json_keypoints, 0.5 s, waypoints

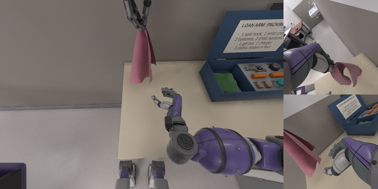R 385 -76 890, 71 56 -43, 62 -78 0, 40, tips 15 19 125, 21 74 126, 4 74 126, -13 75 122. L 523 0 1106, 1 -14 -99, 4 -99 14, 0, tips 16 -41 126, 23 -51 126, 5 -49 126, -13 -47 122. Base. Head 0 60. Camera 157 0 1285, 50 0 -87, 0 -100 0
{"right": {"points": [299.7, -143.6, 940.7, 366.3, -52.7, 889.7, 403.5, -99.8, 889.7], "thumb": [15.4, 19.1, 124.8], "index": [21.1, 74.1, 125.6], "middle": [4.1, 74.1, 125.7], "ring": [-12.7, 74.6, 121.6]}, "left": {"points": [521.9, 16.7, 1224.4, 522.9, -10.1, 1107.0, 522.2, 9.7, 1104.2], "thumb": [15.6, -41.0, 125.5], "index": [22.7, -50.7, 125.8], "middle": [4.7, -49.2, 126.1], "ring": [-12.7, -46.9, 121.7]}, "base": [0.0, 0.0, 0.000], "head": [-0.001, 1.049]}

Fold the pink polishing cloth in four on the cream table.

{"right": {"points": [299.7, -143.6, 940.5, 366.3, -52.8, 889.5, 403.4, -99.6, 889.6], "thumb": [15.0, 19.6, 124.8], "index": [21.0, 73.5, 125.6], "middle": [4.1, 74.2, 125.8]}, "left": {"points": [521.9, 16.7, 1224.5, 522.9, -10.1, 1107.1, 522.2, 9.7, 1104.3], "thumb": [16.9, -62.7, 117.2], "index": [19.8, -37.3, 120.7], "middle": [4.9, -43.0, 122.7], "ring": [-12.6, -47.6, 121.6]}, "base": [-0.2, -0.2, 0.000]}
